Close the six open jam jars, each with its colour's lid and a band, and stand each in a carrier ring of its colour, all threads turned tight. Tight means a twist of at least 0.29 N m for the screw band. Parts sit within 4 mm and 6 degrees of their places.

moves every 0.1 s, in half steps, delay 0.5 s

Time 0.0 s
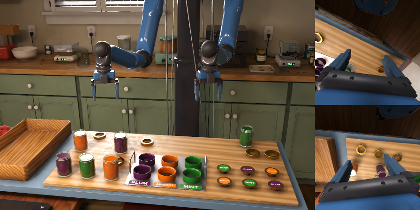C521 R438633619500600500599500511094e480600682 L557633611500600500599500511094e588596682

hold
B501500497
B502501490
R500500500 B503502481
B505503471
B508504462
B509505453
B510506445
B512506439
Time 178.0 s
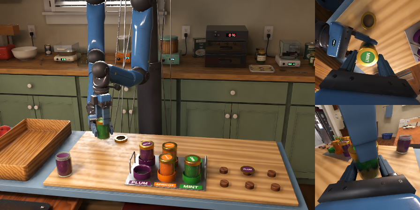C521 R439661584534514407406496465060e415602701 L438650589497600495551497414059e476616658

L500498500498520500500
L500498500498520500500
L500498500498524500500
L500498500499538498500
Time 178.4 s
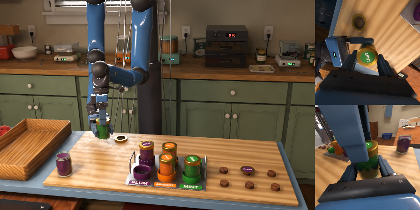C521 R439661584534514407406496465060e415602701 L438650589498600496517496402059e476616657

R502498500 L500498502497552497500
R500498500500500500500 L500498500500494500500
L502498500
R498498500
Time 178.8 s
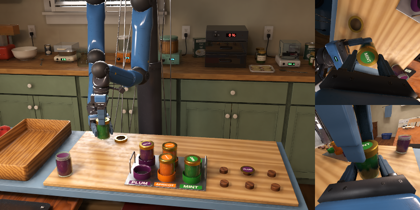C521 R439661584533514407406496466060e415602701 L438650589497600496502496400059e476616658

L500498502500498500500
hold
L501498502500502500500
L501498502500524500500
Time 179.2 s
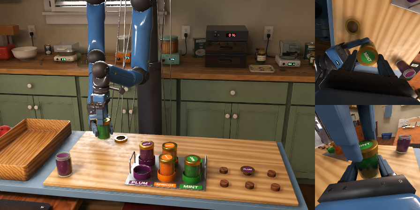C521 R439661585534514407406496465058e415603702 L438650589498600495492495400059e476616658

L501500502499550498500
L502500500499562496500
L500500500497568495500
L500500502497570497500
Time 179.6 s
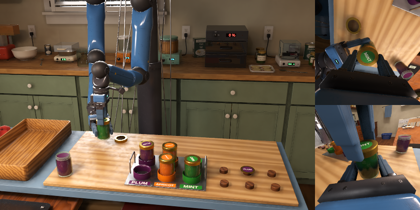C521 R439661584533514407406496466058e415603702 L438650589497600495493495400059e476616658

L500500502499566498500
L500500500499544498500
hold
hold
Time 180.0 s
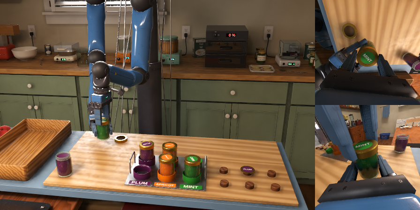C521 R438661585531514406405496469058e416603703 L438650589498600496459495409060e476616658

R504498501500496500528
hold
L500500502
hold
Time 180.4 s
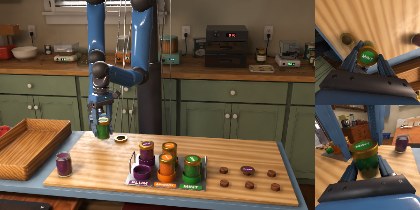C521 R439661584531514406405496468058e416603702 L438650588498600495430495429059e476616657

hold
hold
R500502502500498500500
hold
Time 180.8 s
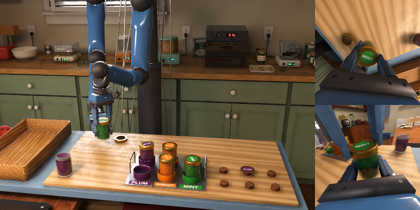C521 R439661585531515406405496468058e416603703 L438650589498600496429495429059e476616657

R499500504 L502494500500498502500
R492498523 L505470495492488506500
R484494547 L511444490485478511500
R474484570 L532438481483472512500
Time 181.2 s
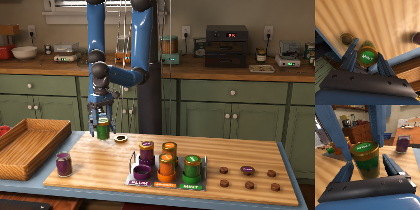C521 R439661584533514407406496466086e416603702 L438650589498600496428495431059e476616658

R465472580 L555446471487468509500
R461458571 L569464464492466506500
R456444553 L574480461495466503500
R452436542500498498500 L579490458498466501500
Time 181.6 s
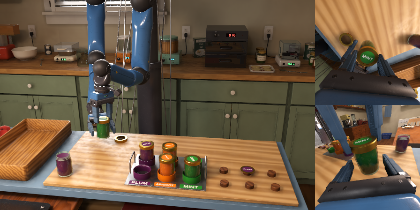C521 R438661587533515407406496466086e415605705 L438646588495599491433490426059e477616658

R449430539503498497500 L581494457498466501500
R448424541503498497500 L585494458500464502500
R448422541 L587492458500464502500
R451428539500498498500 L587490458500464502500
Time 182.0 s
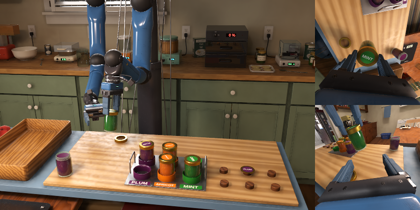C521 R430654603533515407406496466086e412615729 L451636581492598481454479414059e479616659

R457438532502498499500 L587492458501464502500
R465448526502498499500 L587492456501464502500
R472460520 L585492456502464500500
R483474512 L585492458502464500500
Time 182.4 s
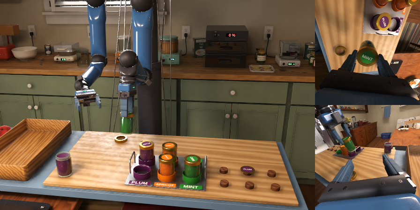C521 R418638612534516407406498465086e411617743 L469635572495598479479478405059e480616655

R492488506 L585492458503464503500
L586492460503464503500
L586492460503464503500
R502498500 L585492459507464504500
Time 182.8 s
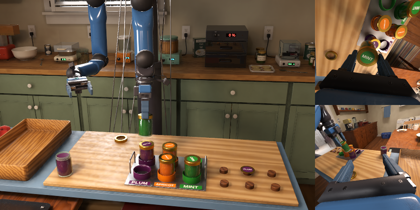C521 R409625619536517408407500464086e412617749 L489634562499598479506479402059e483614646

L585494459513464505500
L582506463517464506500
L574526467517464506500
L560544474516464504500
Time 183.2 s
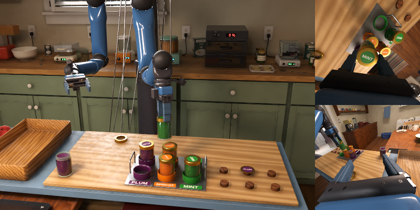C521 R407623620536517408407500464086e412617750 L508633553502598482533483407059e489610635

L539558485510466502500
L518560492504472501500
L505552497500480500500
L498532500498488500500
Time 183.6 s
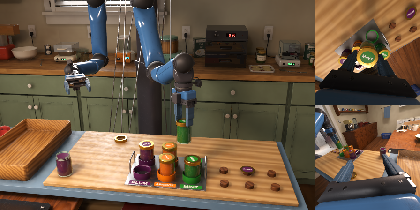C521 R408623620536517408407500464086e412617750 L526635545501600494558495419059e499602621

L498514501500494500500
hold
hold
L498496501
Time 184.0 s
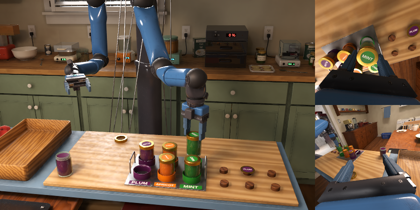C521 R408623620536517408407500464086e412617750 L534648541499600501576501435059e504596615

hold
hold
hold
L500510506499498498500
L499522510
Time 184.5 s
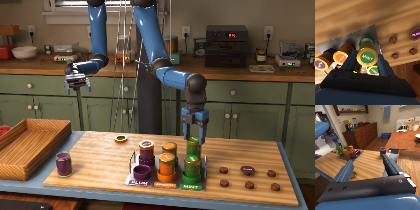C521 R408623620536517408407500464086e412617750 L534651541499600500579501438059e504596615

L498528508
L500528502
L500524502
L500518500
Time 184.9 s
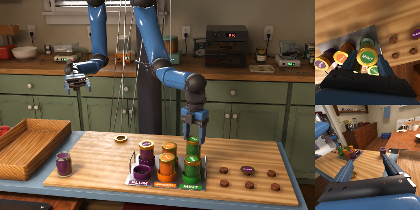C521 R408623620536517408407500464086e412617750 L534651541500600500579500438059e504597615

L500510500
hold
hold
L500500502500500500515
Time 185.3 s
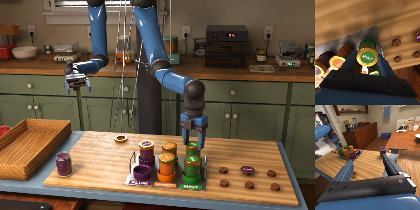C521 R408623620536517408407500464086e412617750 L534658543500600500579500439059e503598617

hold
hold
hold
hold
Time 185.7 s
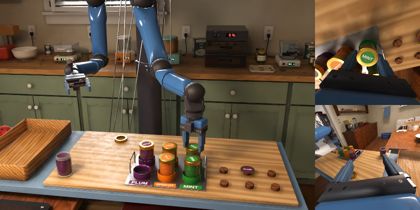C521 R408623620536517408407500464086e412617750 L534660543500600500579499439059e503598617

hold
L502486499496492499500
L507458496488480497500
L529448491482468498500
L560460482478460497500
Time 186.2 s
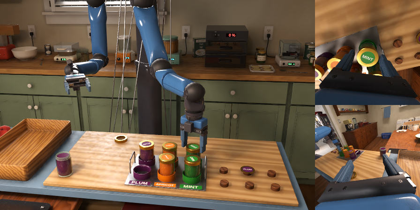C521 R408623620536517408407500464086e412617750 L533660543500600500579500439074e503598617

L585478474474456498500
L598492473471456501500
L600502472470456503500
L600504472470456503500
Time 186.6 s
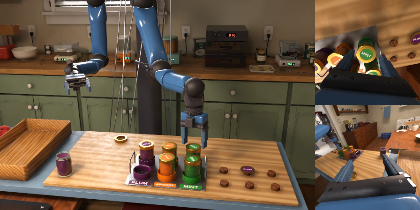C521 R408623620536517408407500464086e412617750 L535654542502600494585495448074e503599619

L596504473472456505500
L591502475471460507500
L582502477473466508500
L571504481475470508500
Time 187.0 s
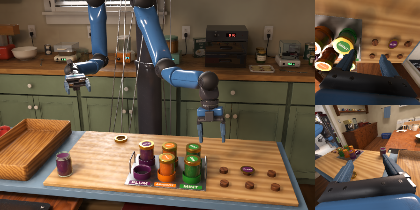C521 R408623620536517408407500464086e412617750 L554650537508597476597487480074e509598620

R500500500 L553506485480476507500
L535512490486484505500
L520510495491490502500
hold
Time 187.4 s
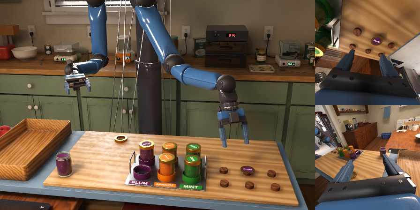C521 R408623620536517408407500464086e412617750 L575651531514590459599492514074e518594619

L500500500
hold
hold
R500504500 L500504500
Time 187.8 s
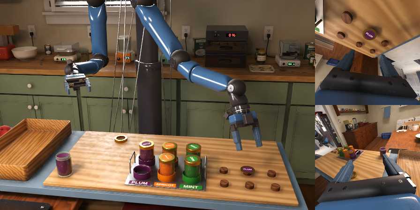C521 R408623620536517408407500464086e412617750 L585653528517585450595499530074e525588618

R500516500e500518498 L500518500e500516498
R500534500e500536498 L500534500e500534500
R500546500e500542500 L500546500e502542500
R500548500e500540500 L500548500e502538499
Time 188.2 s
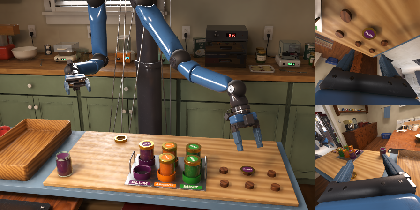C521 R408623620536517408407500464086e412617750 L586654528517584449595500532074e525588618

R500544500e500540500 L500544500e502538499
R500538502e500540498 L500536500e500540500
R500526502e499540498 L500524500e499544504
L500510502
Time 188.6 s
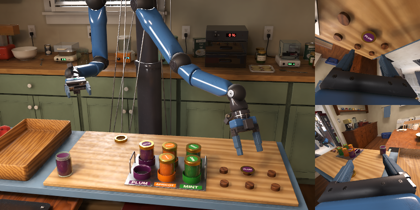C521 R408628620536517408407500464086e412621750 L586659528517585449595499531074e525592617

R500500500
hold
hold
hold
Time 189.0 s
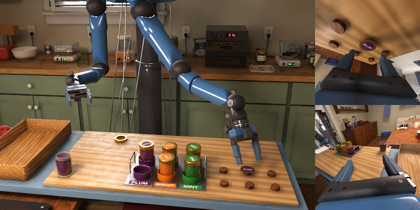C521 R408638620536517408407500464086e412630750 L586668528517585449595499531074e525600617

L498518501500500502500
L493534502
L495536503
L498528501
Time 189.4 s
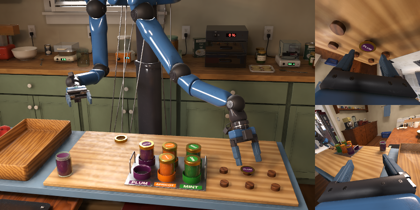C521 R408638620536517408407500464086e412632750 L586669528517585449595499532074e525604618

L500514500
L500502500502500500500
hold
hold
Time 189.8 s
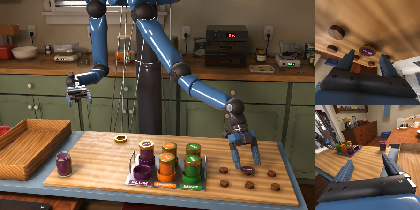C521 R408638620536517408407500464086e412632750 L585674528516585449595500531074e525603617

L500500500500500500460
L500500500500500500460
L500500500500500500460
hold
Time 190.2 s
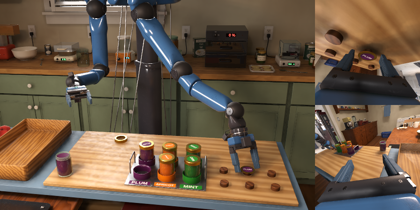C521 R408638620536517408407500464086e412632750 L585677528516585450595500532074e526601616

L500500502500500500460
L500500502500500500460
L500494500500500500490
L500468500500498500490
L500440502500494500490
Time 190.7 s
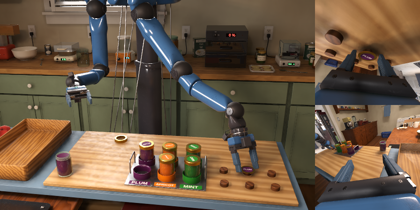C521 R408638620536517408407500464086e412632750 L585677528516585450595500532057e527601615

L494416500500492500500
L484402500500492500500
L458410502502492500500
L431430503502492500500
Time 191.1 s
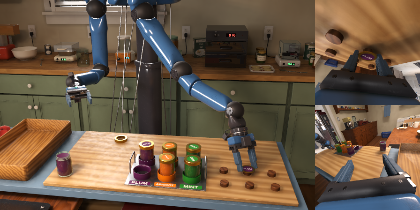C521 R408638620536517408407500464086e412632750 L585675528516585450595500532052e526601616

L411458502502492500500
L397482501500494502500
L390496501500492502500
L390502503502492500500
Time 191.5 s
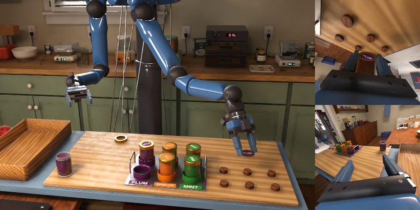C521 R408638620536517408407500464086e412632750 L582656529520585451593500537052e522607619

L392502504502492500500
L392502504500492502500
L392502504500492502500
L392504504502492500500
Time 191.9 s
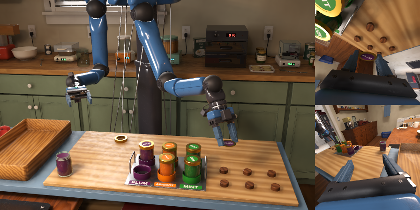C521 R408639620536517408407500464086e412632750 L562649529522585453590500543052e511615623

L392502502502492500500
L392500502500494500500
L394502504500494500500
L394502504500492500500
